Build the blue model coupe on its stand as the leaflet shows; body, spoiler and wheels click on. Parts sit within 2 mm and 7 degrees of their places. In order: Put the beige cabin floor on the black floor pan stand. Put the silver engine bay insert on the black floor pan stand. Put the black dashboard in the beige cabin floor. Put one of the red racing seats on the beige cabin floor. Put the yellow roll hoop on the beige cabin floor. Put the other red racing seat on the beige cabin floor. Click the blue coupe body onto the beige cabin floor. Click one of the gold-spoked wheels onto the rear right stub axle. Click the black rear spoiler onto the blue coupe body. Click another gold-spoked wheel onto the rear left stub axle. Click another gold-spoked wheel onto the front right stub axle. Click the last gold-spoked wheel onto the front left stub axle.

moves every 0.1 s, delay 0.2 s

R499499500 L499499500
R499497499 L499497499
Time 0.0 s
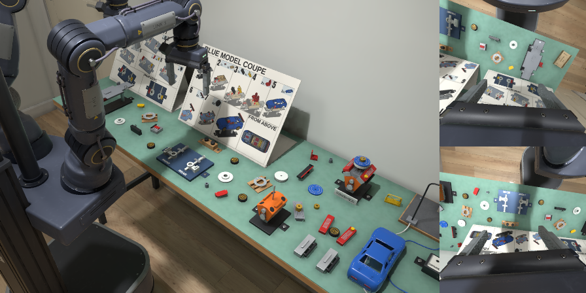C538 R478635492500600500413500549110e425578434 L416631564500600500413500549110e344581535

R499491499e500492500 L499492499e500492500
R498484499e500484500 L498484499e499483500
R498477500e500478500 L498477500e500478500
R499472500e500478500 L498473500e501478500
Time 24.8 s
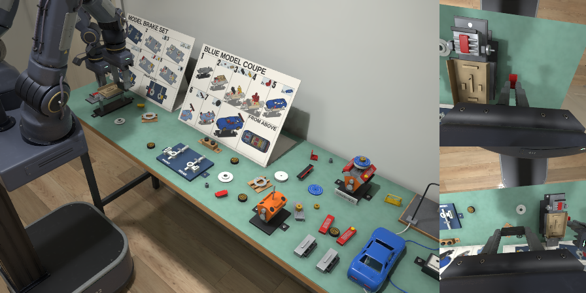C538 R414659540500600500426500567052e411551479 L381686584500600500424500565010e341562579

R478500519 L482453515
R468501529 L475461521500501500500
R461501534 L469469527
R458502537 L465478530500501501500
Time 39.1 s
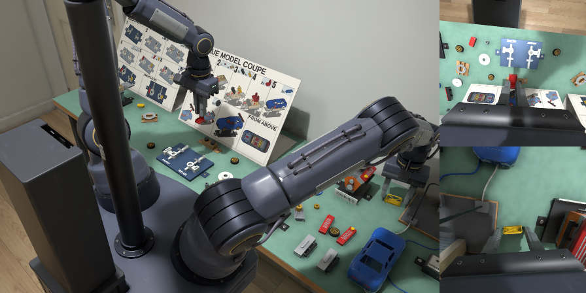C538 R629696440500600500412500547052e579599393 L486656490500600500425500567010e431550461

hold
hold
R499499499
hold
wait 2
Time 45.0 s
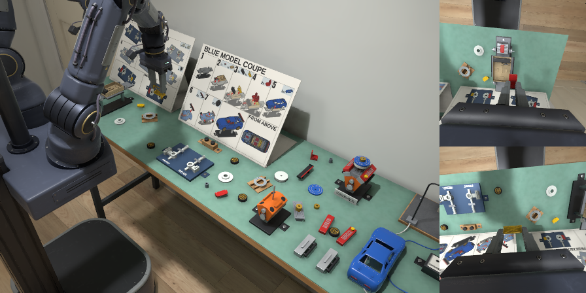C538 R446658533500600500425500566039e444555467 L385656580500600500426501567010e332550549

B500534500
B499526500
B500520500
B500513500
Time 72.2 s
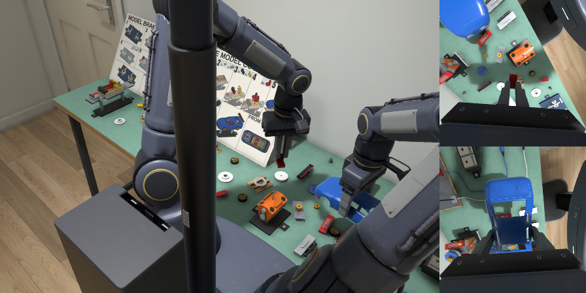C538 R580660400500600500424500435078e587555337 L542656440500600500401500486010e484549417

B500530501
B500535501
B501539500
B501544501
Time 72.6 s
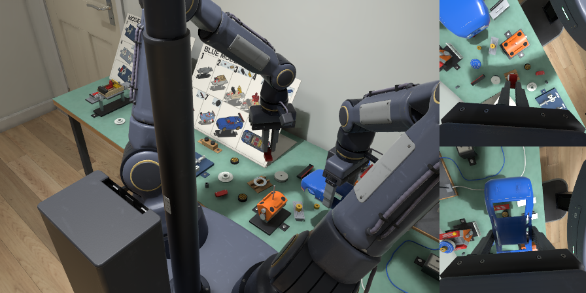C538 R571660408500600500424500435078e579555343 L533656448500600500401500486010e477549424

B500548501
B500553501
R498499499 B500557501
B500562501
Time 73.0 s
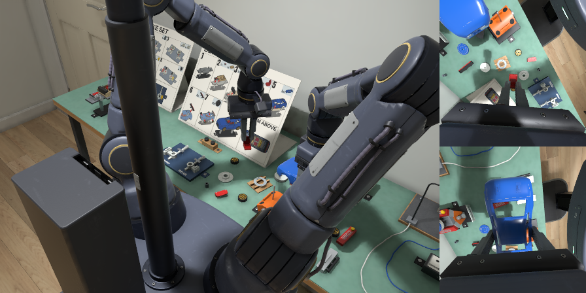C538 R557660421500600500424500435078e566555356 L519656461500600500401500486010e463549436

B500563501
B501568501
B501568501
B501572501
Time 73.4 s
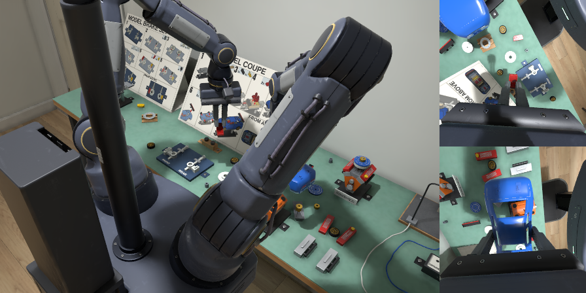C538 R537660438500600500424500434078e546555373 L498656478500600500401500486010e443549453

B500573501
B500577501
B500577502
B501577502
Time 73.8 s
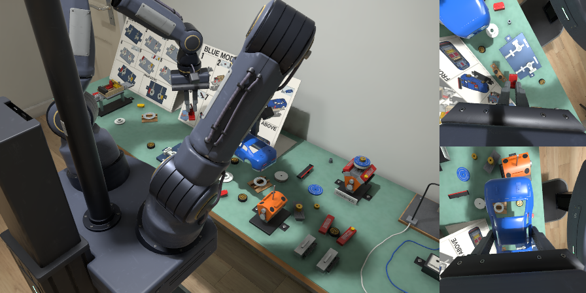C538 R514660459500600500425500434078e524555393 L476656498500600500401500485010e421549473

B501575501
B500577501
B500575502
B500574502
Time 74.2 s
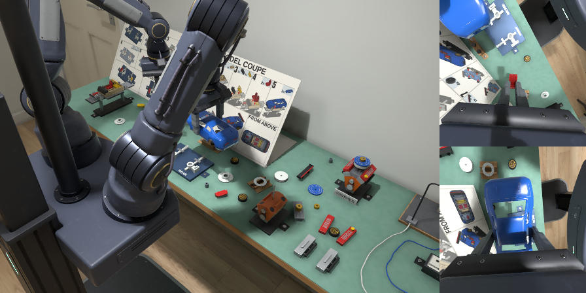C538 R489660481500600500425500434078e500555415 L451656520500600500401500485010e396549494

B501573501
B501572501
B500569501
B500566501
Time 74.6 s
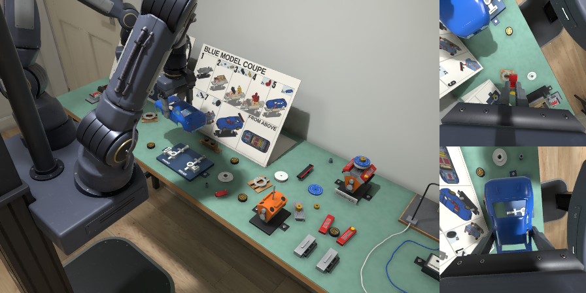C538 R465660501500600500425500434078e476555436 L426656541500600500401500484010e372549514

B500563501
B501560501
B500557501
B500551501
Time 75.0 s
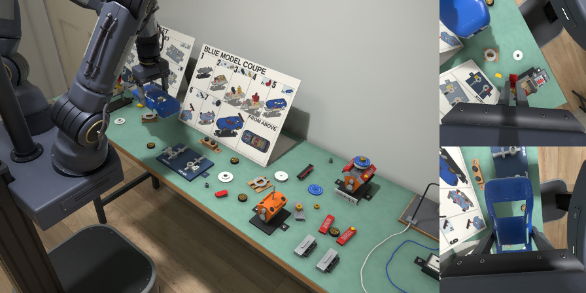C538 R444660519500600500425500433078e454555454 L405656558500600500401500484010e350549532

B500547501
B501544501
B501539501
B500533501
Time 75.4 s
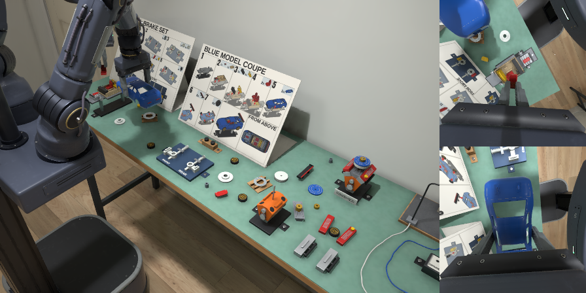C538 R428660533500600500426500433078e437555469 L388656572500600500401500484010e333549547

B500528500
B500523500
B500518500
B500512500
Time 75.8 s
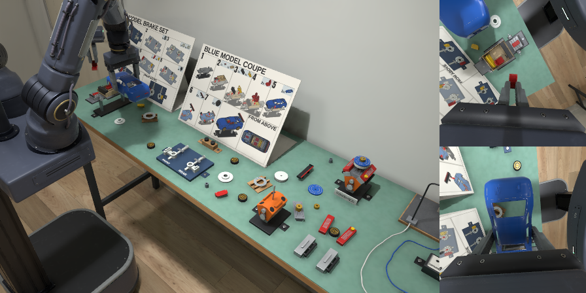C538 R417660542500600500426500433078e426555478 L378656581500600500401500484010e322549556

hold
hold
hold
hold
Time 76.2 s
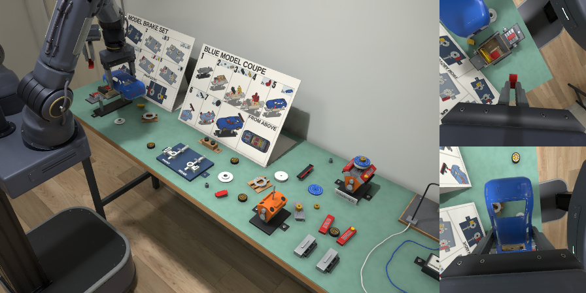C538 R414660545500600500426500433078e422555482 L375656584500600500401500484010e318549560

hold
R502499498500495500500 L502495498500505500500
R506499496500489500500 L506491495500511500500
R509499494500485500500 L511490492500516500500
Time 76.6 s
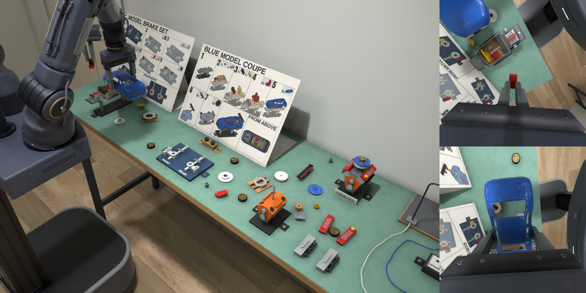C538 R414660545500600500426500432078e422555482 L375656584500600500401500484010e318549560

R510500493500482500500 L516492489500518500500
R511500493500481500500 L519496487500519500500
R511499493500481500500 L521498486500520500500
R511499493500481499500 L521499486500520500500
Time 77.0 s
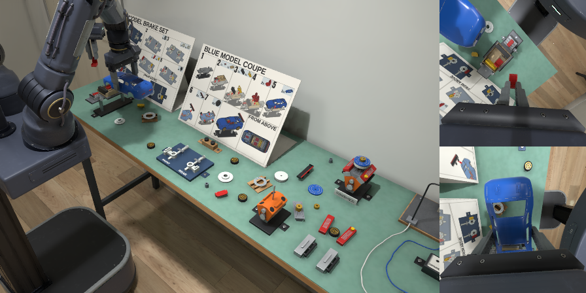C538 R418660543500600500444500417078e424556479 L381652580500600500400500508010e319549560

R511499493500481499500 L520499486500519499500
R511499493500481500500 L520501486500519499500
R511499493500481500500 L520503487500520499500
R511500493500481500500 L518507489500520500500
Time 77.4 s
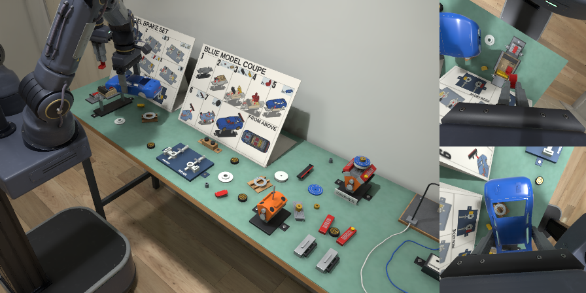C538 R423660540500600500469500405078e425556476 L390652575500600500407500536010e325551560

R510500493500481500500 L513513491500519500500
R511499493500480500500 L508526494500516499500
R511499493500481500500 L504537497500511499500
R510499493500482500500 L501536498500506499500
